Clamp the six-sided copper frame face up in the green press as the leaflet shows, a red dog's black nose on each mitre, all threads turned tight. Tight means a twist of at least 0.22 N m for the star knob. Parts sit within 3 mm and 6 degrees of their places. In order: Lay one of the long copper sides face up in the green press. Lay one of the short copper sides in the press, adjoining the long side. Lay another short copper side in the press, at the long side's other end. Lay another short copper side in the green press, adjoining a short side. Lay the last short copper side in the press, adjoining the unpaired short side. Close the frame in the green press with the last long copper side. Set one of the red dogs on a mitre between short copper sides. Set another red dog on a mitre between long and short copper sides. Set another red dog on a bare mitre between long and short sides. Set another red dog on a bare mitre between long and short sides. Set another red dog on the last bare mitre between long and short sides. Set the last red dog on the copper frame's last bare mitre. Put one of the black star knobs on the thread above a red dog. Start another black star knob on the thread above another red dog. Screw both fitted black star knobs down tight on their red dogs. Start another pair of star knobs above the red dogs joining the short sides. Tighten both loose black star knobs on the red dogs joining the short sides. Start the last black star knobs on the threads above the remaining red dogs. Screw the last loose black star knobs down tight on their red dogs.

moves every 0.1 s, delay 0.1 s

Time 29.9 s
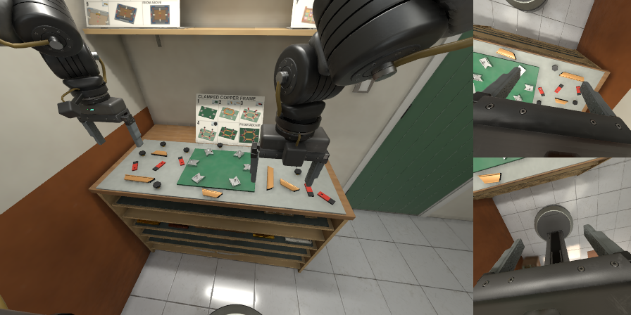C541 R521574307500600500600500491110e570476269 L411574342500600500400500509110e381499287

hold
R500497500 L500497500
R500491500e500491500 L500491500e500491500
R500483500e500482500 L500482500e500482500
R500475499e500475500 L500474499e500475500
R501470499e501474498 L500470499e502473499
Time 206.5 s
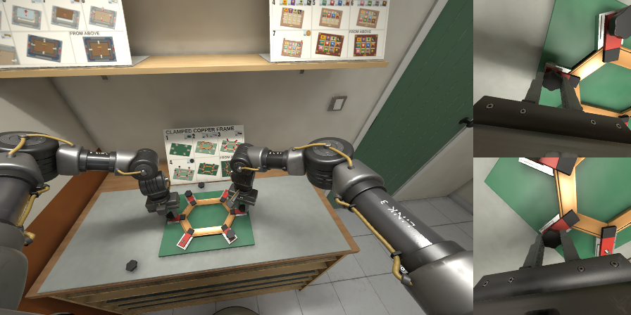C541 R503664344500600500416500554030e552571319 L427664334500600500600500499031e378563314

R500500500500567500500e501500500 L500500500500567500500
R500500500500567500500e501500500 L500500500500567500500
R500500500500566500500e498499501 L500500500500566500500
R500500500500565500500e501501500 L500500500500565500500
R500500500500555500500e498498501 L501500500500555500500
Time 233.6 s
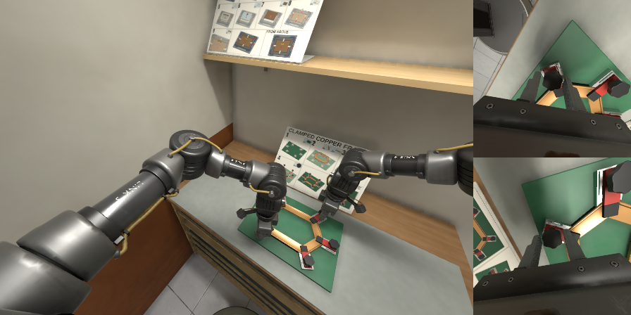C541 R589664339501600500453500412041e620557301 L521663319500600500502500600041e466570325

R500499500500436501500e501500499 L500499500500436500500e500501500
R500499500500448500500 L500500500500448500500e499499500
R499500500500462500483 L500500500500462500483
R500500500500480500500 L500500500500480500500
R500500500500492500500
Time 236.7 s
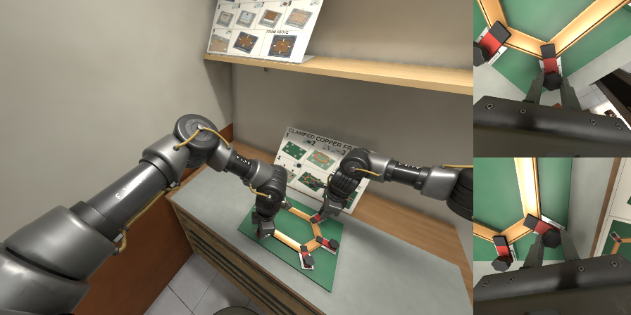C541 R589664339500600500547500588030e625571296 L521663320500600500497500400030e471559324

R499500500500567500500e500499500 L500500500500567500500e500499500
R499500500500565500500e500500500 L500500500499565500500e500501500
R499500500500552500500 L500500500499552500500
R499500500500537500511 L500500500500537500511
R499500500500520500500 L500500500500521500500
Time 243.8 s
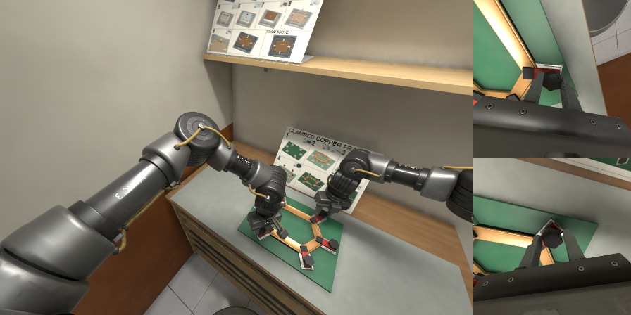C541 R589664339500600501599500485041e625572296 L521664319500600500405500469038e472558324

L500500500
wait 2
R500499500500489500500 L499500500500490500500
R500499500500476500500 L499500500500477500500
R500499500500458500500 L500500500500458500500
R499500499500445500500 L500500500500444500500
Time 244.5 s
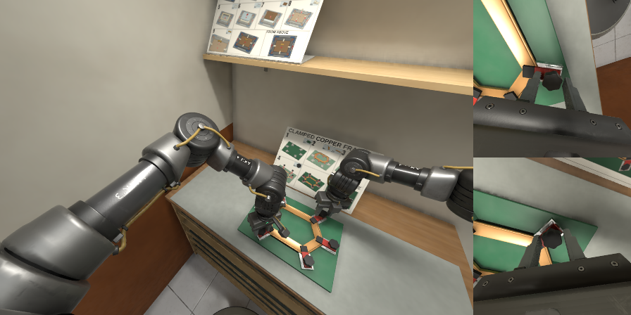C541 R589664339500600501600500498041e625572296 L521664319500600500410500457041e471559324

R499500499500436500500e497489505 L500500500500436500500
R500500500500433500500 L499500500500433500500
R500499501500433500500 L499500499500433500500
R500500500500433500500 L500500499500433500500
R500500499500433499500e496488506 L500500500500433501500e498513499
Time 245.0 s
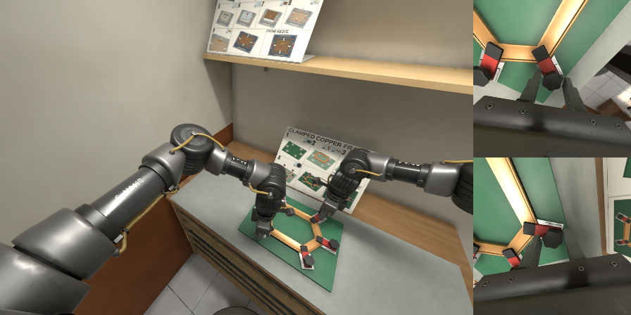C541 R589664339499600500554500584041e624567297 L521663319500600500489500401041e467567325

R500500500500433500500 L500500500500433501500e500508499
R500499500500433500500 L500500500501433500500e500500500
R500500500500434500500 L500501499501434500500e498501500
R499500499500433500500 L500500500500434500500e500500500
R500499500500434500500 L500499500500434500500e498501500
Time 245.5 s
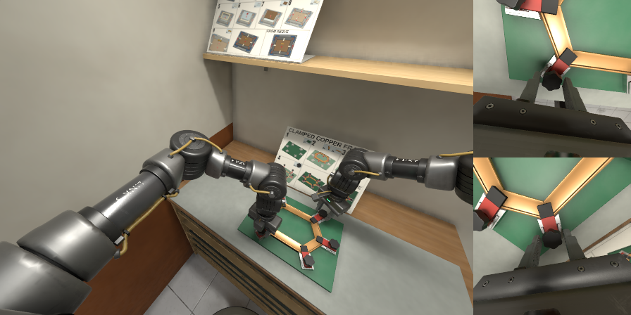C541 R589664339500600499448501586041e622561300 L521663319500600500584500446041e466570325

R500500499500433500500 L500500500500433500500e499499500
R500500500500433500500e499496501 L500500499500433500500e499500500
R500499500500433501500e501500499 L500500500500433500500e500498500
R500500500500433500500e502503499 L500500499500433500500e500498500
R500500500500433500500 L500500500500433500500e500500500
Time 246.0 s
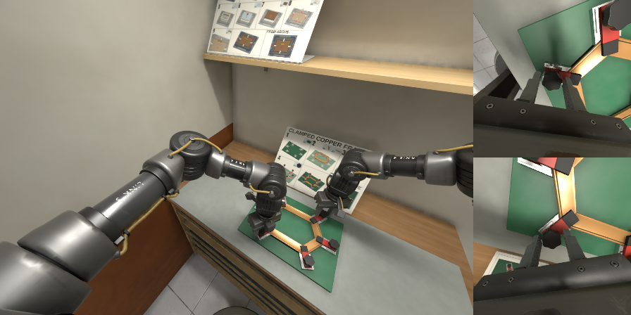C541 R589664339500600499402500481041e621558301 L521664319500600500580500561041e466570325

R499500500500433500500e500501501 L500500500500433500500e500499500
R500499500500433500500 L499500500500433500500e500501500
R500500500500434500500e502502498 L499499500500433500500e501498500
R500500500500433500500e502501500 L500500499500433500500e499501500
R500500500500436500500e502504499 L500500500500436500500e500500500
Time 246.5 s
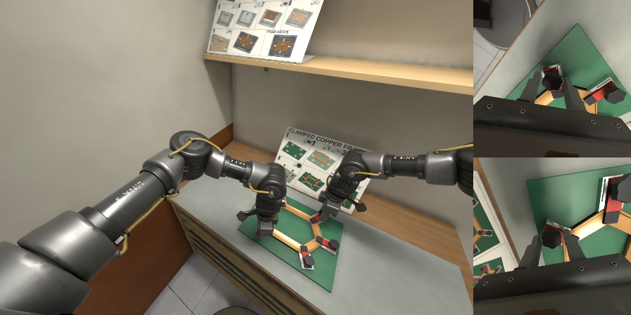C541 R589664339501600500463500407041e620558301 L521664319500600500492500600041e466570325

R500499500500447500500 L500500500500447500500
R500500500500462500460 L500500500500462500460
R499500500500480500500 L500500500500480500500
R500500500500492500500 L499500500500492500500
hold
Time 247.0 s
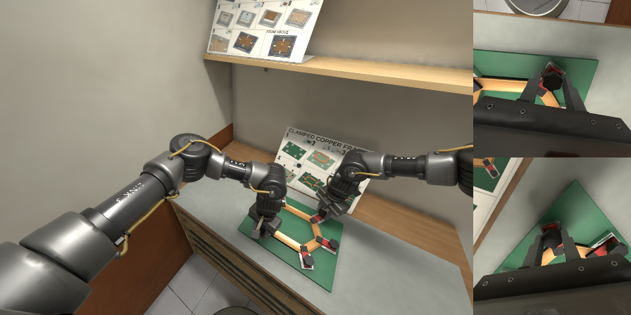C541 R589664339501600501540500408030e621558301 L521664319500600500424500565031e466573325

hold
hold
R500499500500502500500 L500500499500502500500
R500499500499509500500 L500500499500509500500
R500500500500520500500 L500500499500520500500e503491500
R500500500500538500500 L500500499500539500500
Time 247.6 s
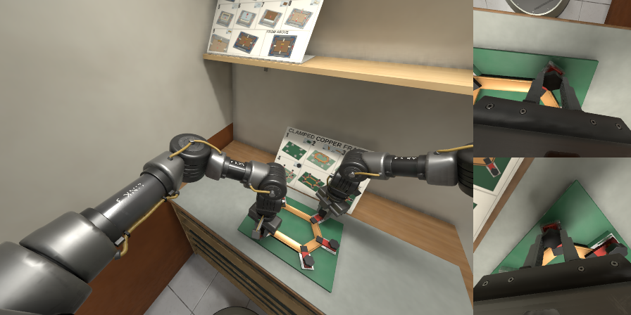C541 R589664339500600500537500407030e621558301 L521664319500600500426500567030e466572325

R500500500500554501500 L500500499500555500500
R500500500500564501500 L500500499500564500500
R500500500500566501500 L500500499500566500500e509481499
R500500500500566501500e504511497 L500500499500566500500
R499500500500566501500 L500500500500566500500
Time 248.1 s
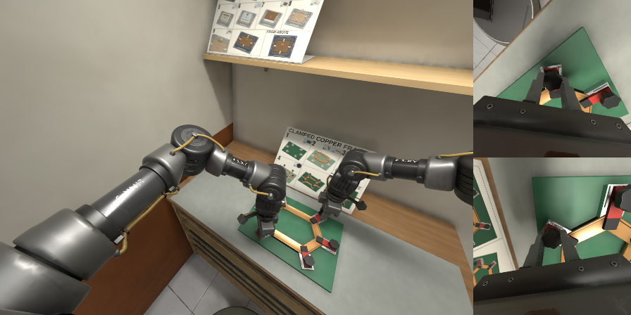C541 R589664339501600500444500417030e623563299 L521663319500600500513500599030e469562325

R499500500500568500500 L500500500500567501500
R499500500500568500500 L500500499500567501500e505495498
R499500499500567500500e502507497 L500500499500567501500e500502500
R499500499501567500500 L500500499500567500500e498504500
R499500499501566500500 L500500499500567500500e500501500
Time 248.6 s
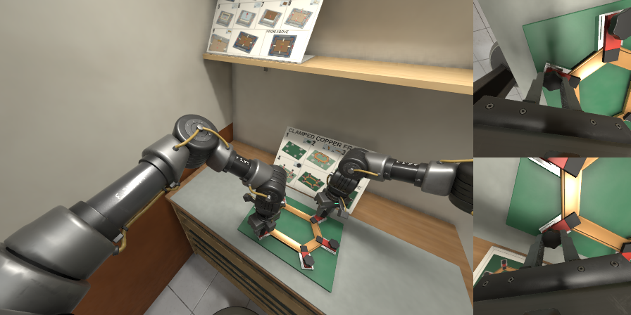C541 R589664339500600499400500503030e624568298 L521664319500600500591500542030e470560324

R499500499500567500500 L500500499500567500500e501499501
R499500499500567500500 L500500499500567500500e501498500
R499500500500567500500e502503497 L500500499500567501500e503499500
R499500500500566500500e500499500 L500500499500567501500e500502500
R499500500500567500500e500498500 L500500499500567501500e500504500
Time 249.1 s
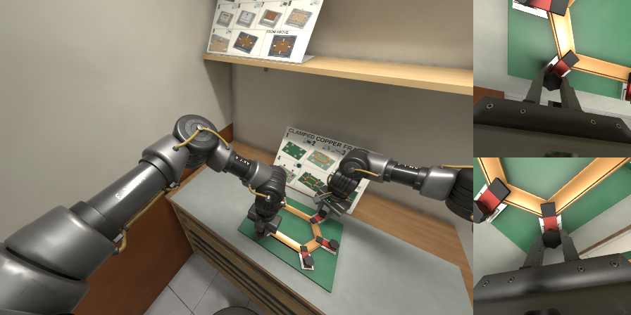C541 R589664339500600499458500591030e625571296 L521664319500600500578500438030e471559324

R499500500500567500500 L500500499500567501500e502501499
R499500500500565500500e501505498 L500500499500565501500e502501499
R499500500500555500500e499500501 L500500499500555501500
R499500500500543500500 L500499500500543500500
R499500500500532500500e500497500 L500499500500532500500e501498499
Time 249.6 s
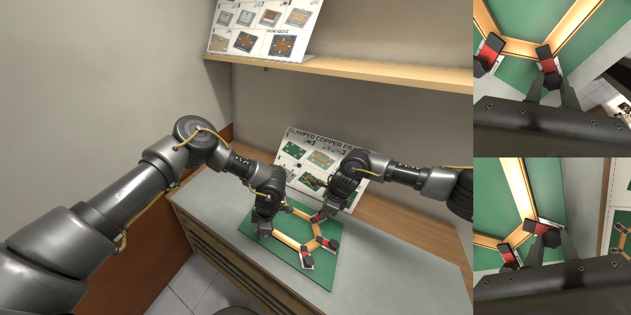C541 R589664339499600500564500577030e625572296 L521664319500600500477500403030e471559324

R499499500500525500500 L500499499500525500500e498505502
R499499500500519500500 L500499500500519500500
R499499500500515500500 L500499500500515500500
R499499500500510500500 L500499500500510500500
hold
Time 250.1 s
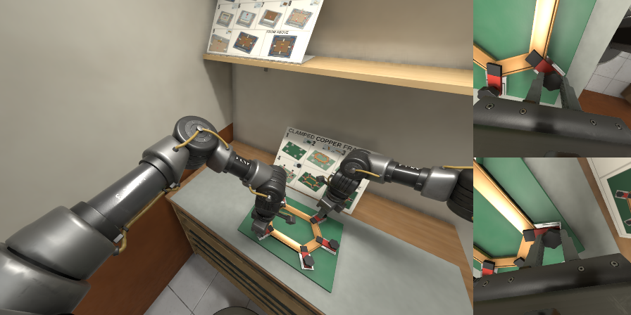C541 R589665339499600500585500552030e625572296 L521664319500600500447500415030e470560324

hold
hold
R499499500500501500513 L500499500500501500513
hold
hold
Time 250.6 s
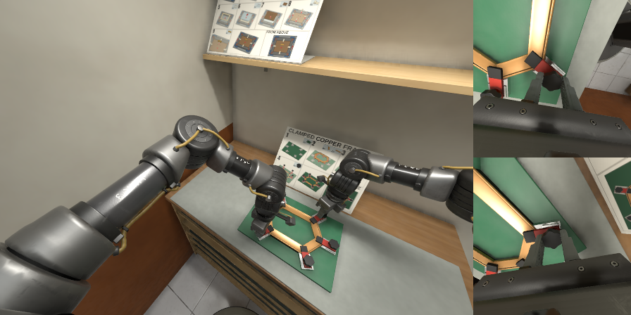C541 R589665339500600500587500549030e625572296 L521664319500600500444500417039e471560324

hold
hold
hold
R501498500 L500498499
R501494499e500493502 L500494499
R501483498e503481500 L498483499
